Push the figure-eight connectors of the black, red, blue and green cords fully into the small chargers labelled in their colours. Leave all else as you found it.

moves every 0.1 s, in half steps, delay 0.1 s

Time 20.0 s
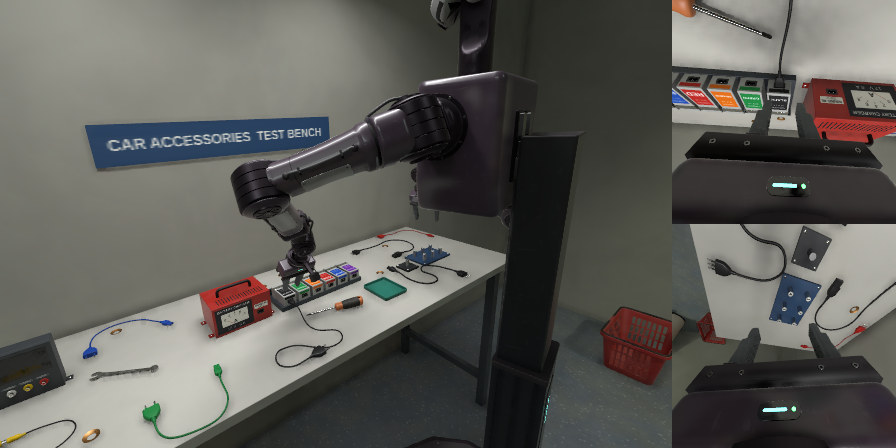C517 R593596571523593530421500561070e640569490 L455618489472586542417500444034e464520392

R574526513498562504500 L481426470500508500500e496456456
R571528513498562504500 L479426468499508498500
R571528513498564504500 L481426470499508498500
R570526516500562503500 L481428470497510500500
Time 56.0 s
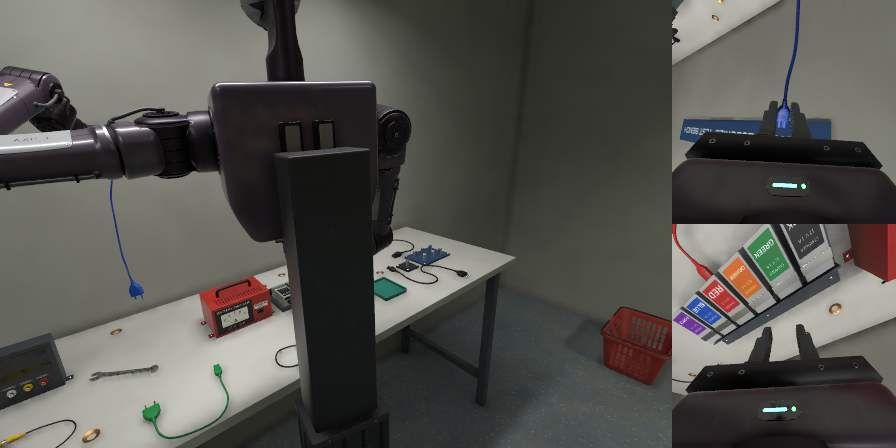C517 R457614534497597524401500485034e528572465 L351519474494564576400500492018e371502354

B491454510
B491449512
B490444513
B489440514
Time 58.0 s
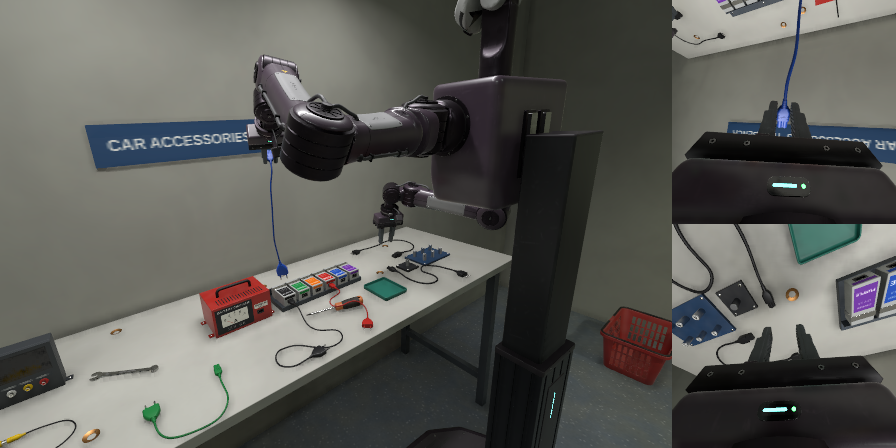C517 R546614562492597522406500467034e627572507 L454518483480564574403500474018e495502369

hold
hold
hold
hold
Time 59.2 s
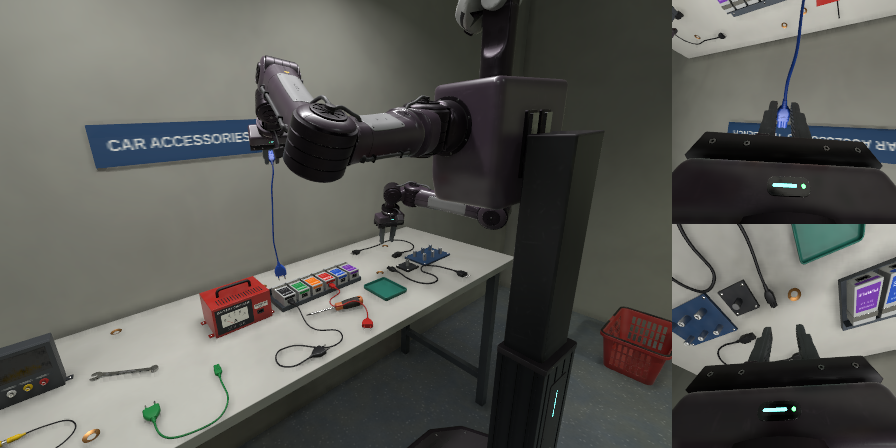C517 R546614562492597523406500467034e628572507 L453519483480564574403500474018e495502369

hold
hold
hold
hold
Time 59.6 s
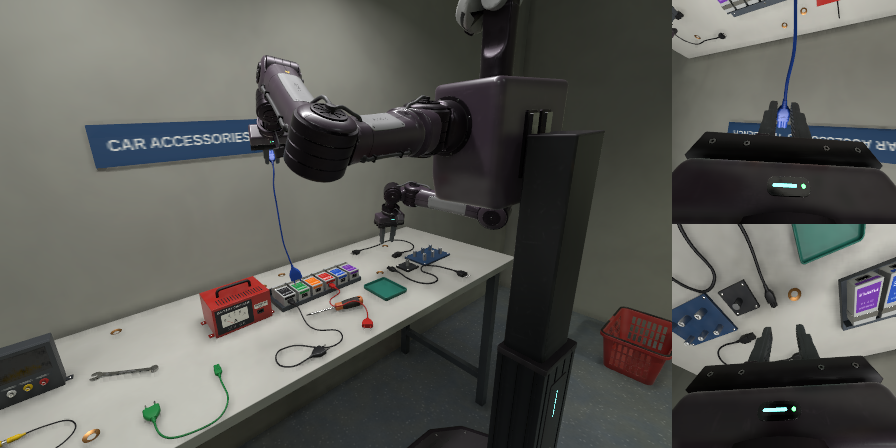C517 R546614562492597523406500467034e628572507 L454518483480564574403500474018e495502369

hold
hold
hold
hold
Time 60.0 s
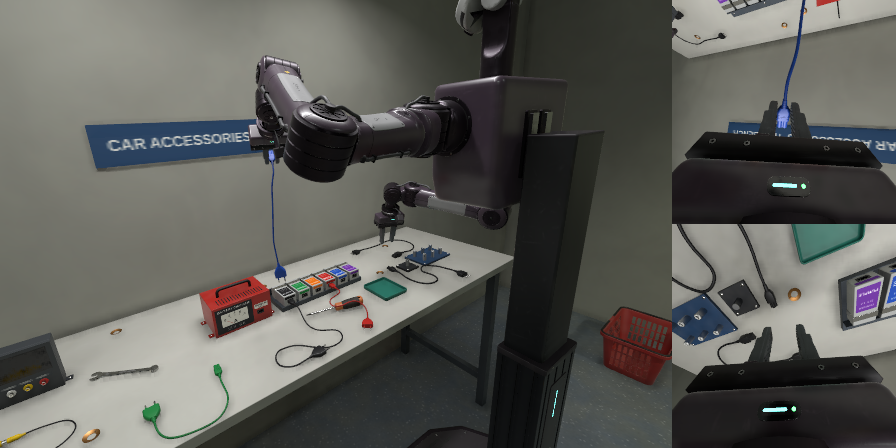C517 R546614562492597523406500467034e628572507 L454518483480564574403500474018e495502369

L522510504497508500500
L543524508494516499500
L561538513492524499500
L575548515490530500500
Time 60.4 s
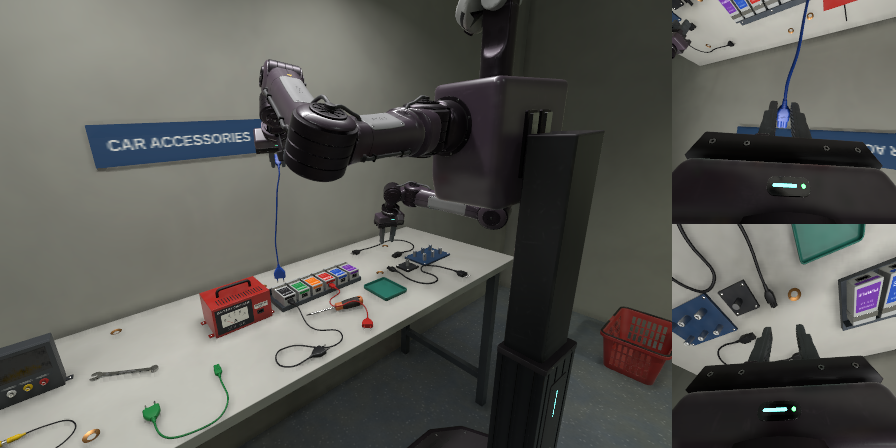C517 R546613562492597523406500467034e628572507 L461524485489567573401500485018e495501369

L583552516490534500500
L585554515489536498500
L583558516487534499500
L583562516486534501500
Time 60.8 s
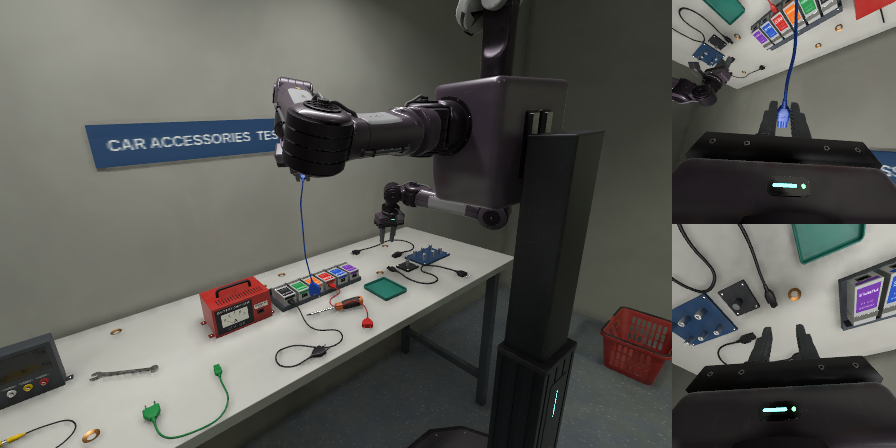C517 R546613562492597523406500467034e628572507 L479536489507574567401500511018e493500371

L579570517482532503500
L573578516479528505500
L560586518476514508500
L547592521476500508500
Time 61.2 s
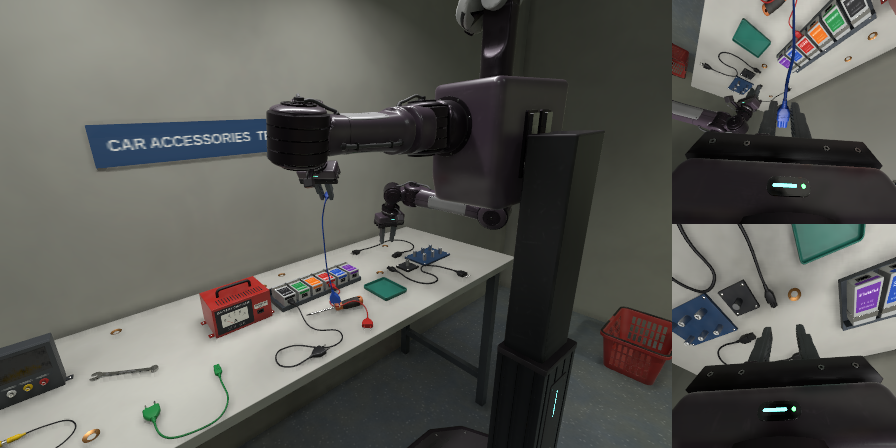C517 R546614562492597523406500467034e628572508 L494554493516583553404500530018e484499382

L538592522477486506500
L532588524482474506500
L528582525485468503500e465514585
L524576522487464502500
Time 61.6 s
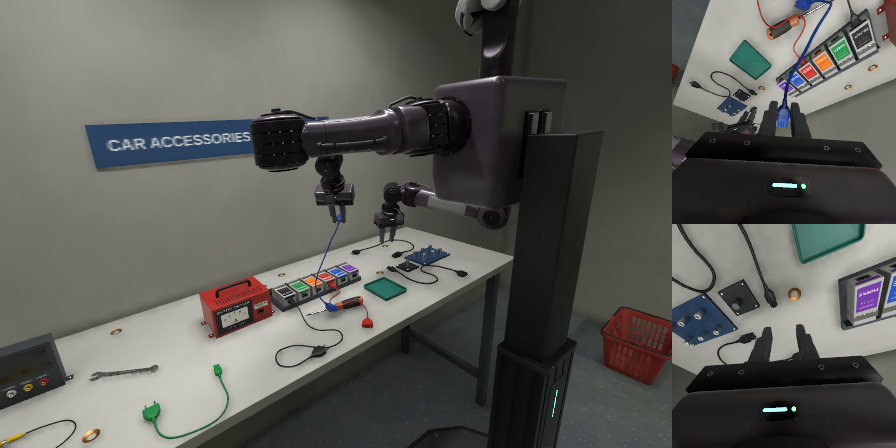C517 R546614562492597523406500467034e628572507 L501575498506591541401501513018e475503400

L522570524487464502500
L525572521486466501500
L524572522487466499500
L525572521487466499500
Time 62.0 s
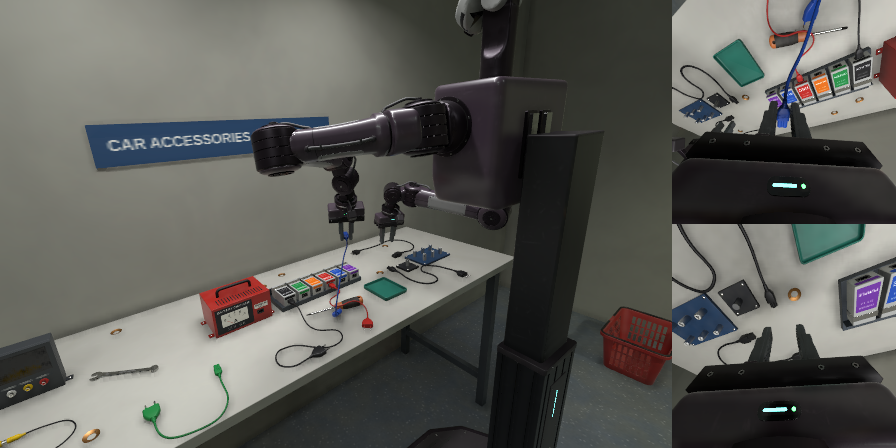C517 R546614562492597523406500467034e628572507 L505591504496595531401500486018e471509420

L525572521489466498500
L525572521488464497500
L527572520488464497500
L525572521489466495500
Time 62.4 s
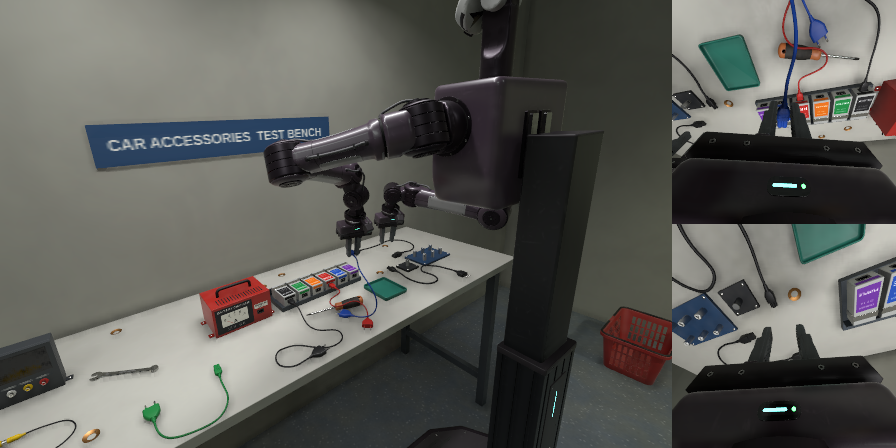C517 R546613562492597523406500467034e628572507 L510608509491598520408500460018e474518438

L522582524489468495500e528540566
L519590526491472494500
L509596526494480495500
L496596525498490497500
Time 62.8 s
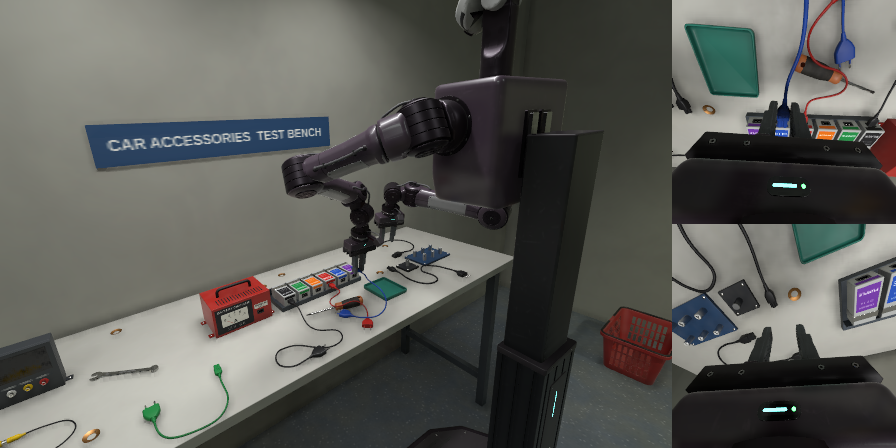C517 R546614562492597522406500467034e628572507 L513628515492599511419500442018e481528451

L484582529500496500500
L476560535e526522533
L479530530e517506527
L487506519
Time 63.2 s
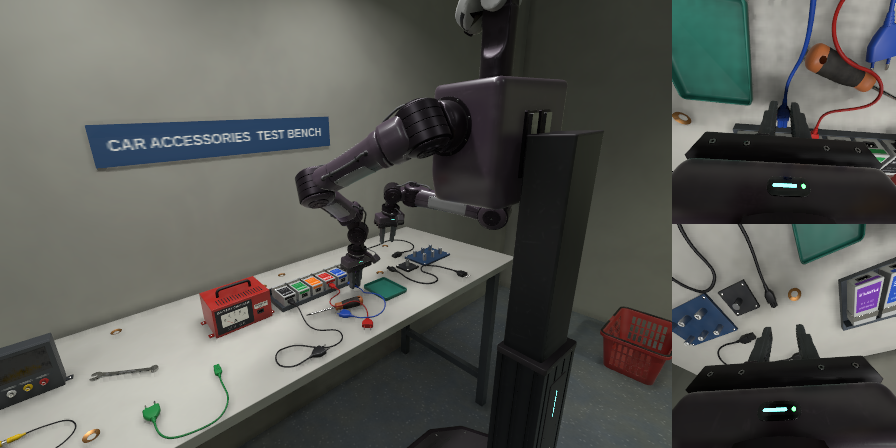C517 R546614562492597522406500467034e628572507 L509642522492599510420500440018e486534457

L491498511
L494498509
L496498505
L498498504
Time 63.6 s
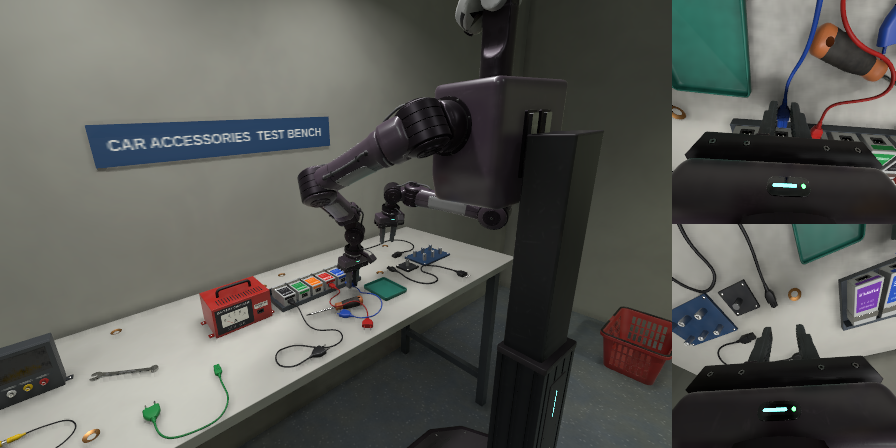C517 R546614562492597523406500467034e628572507 L507642524492599511420500440018e487534458

hold
hold
L502498499
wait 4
L499498498
hold
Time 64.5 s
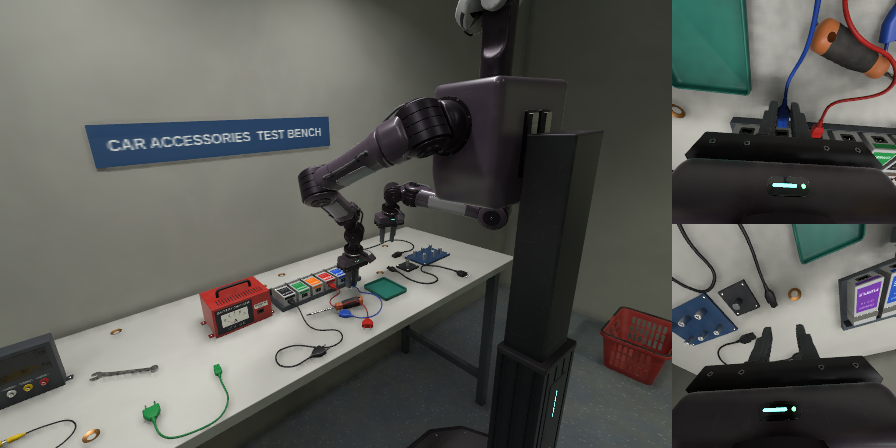C517 R546614562492597522406500467034e628572507 L507642524492599511420500440018e487534458

hold
hold
L500498500
L501498502
L501498502
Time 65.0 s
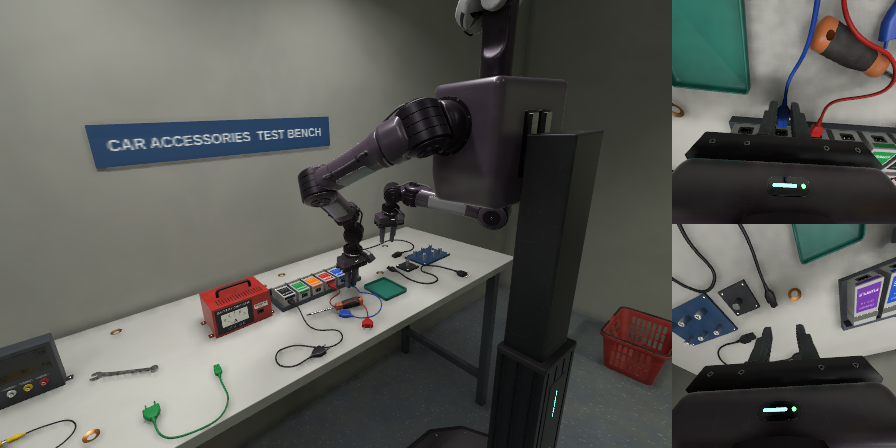C517 R546614562492597522406500467034e628572507 L507642525492599511420500440018e487534458

hold
hold
hold
L498498504
L493498510502500499500
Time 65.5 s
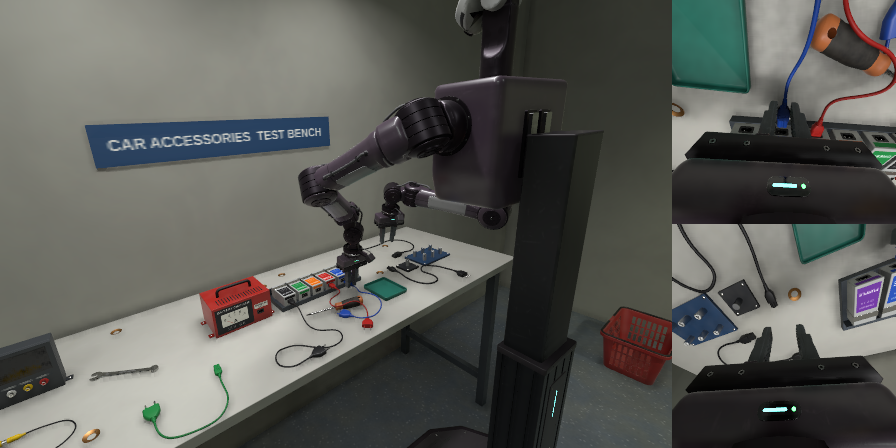C517 R546614562492597523406500467034e628572507 L506642525492599511420500440018e487534459

L493498510
L494498509
L494498509
L496498508
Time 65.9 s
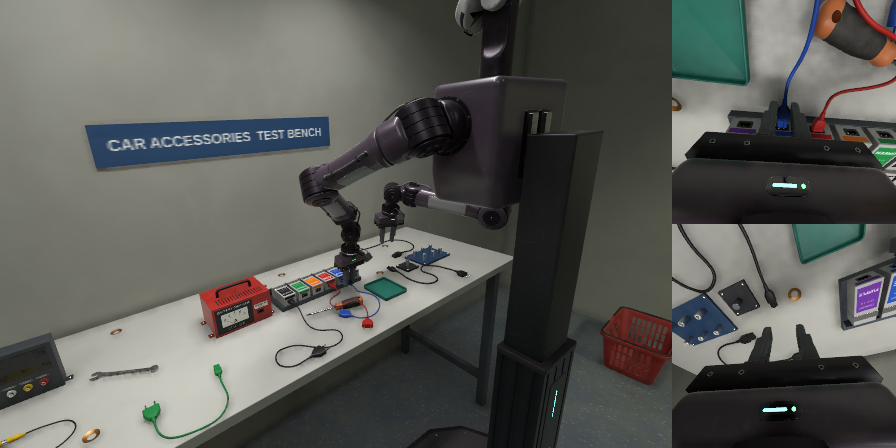C517 R546614562492597522406500467034e628572507 L505642527493599511420501440018e488534460

L494498509
L494500509
hold
hold
